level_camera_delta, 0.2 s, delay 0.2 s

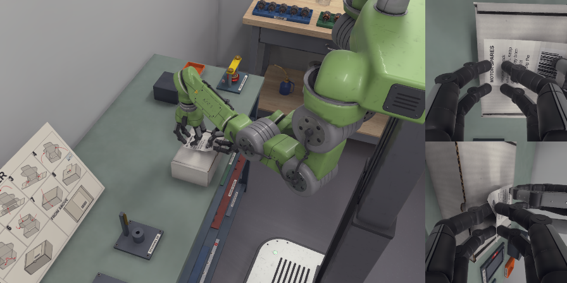R 24 960 967, -78 58 25, -55 -82 18, 1, tips 18 -11 145, 18 6 145, -18 7 146, -18 -7 145. L -59 964 987, 1 100 2, 94 0 -34, 12, tips 19 14 147, 18 -14 147, -18 -14 147, -18 14 147. Base. Camera 1921, 2 70 71, 100 -2 0

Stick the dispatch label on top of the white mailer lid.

R500500500t500500500i500501500m500498500r499502499 L502501502499500501501t500500500i500500500m500500500r500500500 B500500500
